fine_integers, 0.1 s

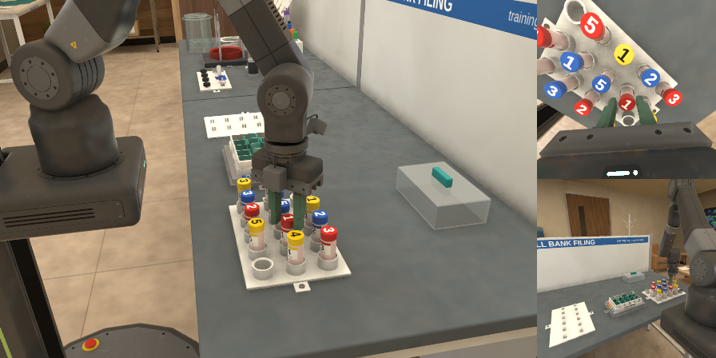R 428 -220 73, 0 0 -100, 71 -70 0, 35. Base. Camera 288 -889 502, 14 88 -46, 98 -18 -3
42777,-21956,7318,-28976,-12090,-48,3481,0,0,0

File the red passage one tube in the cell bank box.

42798,-21980,7300,-28983,-12091,-59,2141,6,-12,0
